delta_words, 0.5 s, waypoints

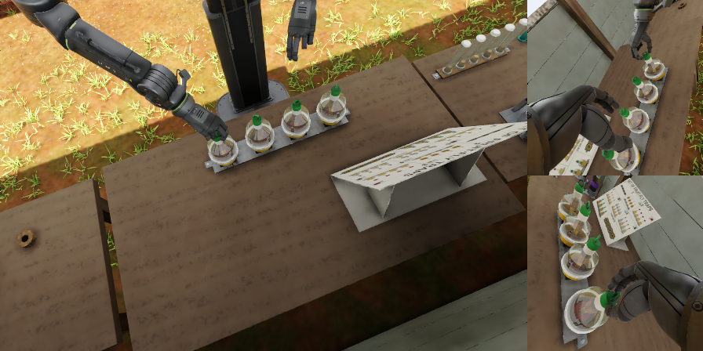R -192 679 412, 0 100 0, 91 0 -42, 24, tips 8 22 104, 21 57 105, 5 60 105, -8 36 47, -19 35 43. L 39 569 595, 0 100 0, 25 0 97, 52, tips 13 -7 105, 20 -71 106, 5 -71 105, -8 -34 56, -18 -33 50. Base. Camera 841, -8 92 38, 100 8 0

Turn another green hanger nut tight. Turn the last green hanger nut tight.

R left 13 up 92 near 8 cw 6 open 29t504485500i499515501m501512500r500498504l501497506 L away 1 close 1t500500500i500500500m500500500r500500500l500500500 B500500500
